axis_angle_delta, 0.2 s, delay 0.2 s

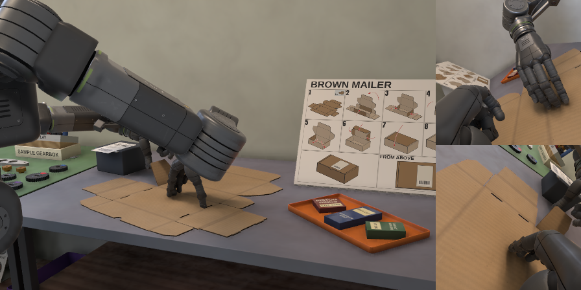R 479 -37 14, 1 4 -100, 5 100 4, 96, tips 15 -12 122, 21 106 124, 4 107 125, -13 107 122, -28 104 102. L 552 122 57, 1 -50 -87, -20 85 -49, 28, tips 16 -17 107, 16 -77 107, 6 -43 74, -10 -40 66, -22 -39 60. Base. Camera -356 -944 427, 71 67 -22, 68 -73 -4

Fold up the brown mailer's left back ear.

right position: -0.2 -0.2 -0.8; rotation: -0.80 0.57 0.16 1.1; gripper: 8.8; thumb: -0.1 0.6 0.1; middle: 0.1 -1.2 0.2
left position: 1.3 -5.7 -0.3; rotation: 1.00 0.01 0.00 12.6; gripper: 2.7; thumb: 0.0 0.0 -0.1; index: 0.0 0.0 0.0; middle: 0.0 0.0 0.1; ring: 0.0 0.0 0.0; little: 0.0 0.0 0.0
base: 0.0 0.0 0.0
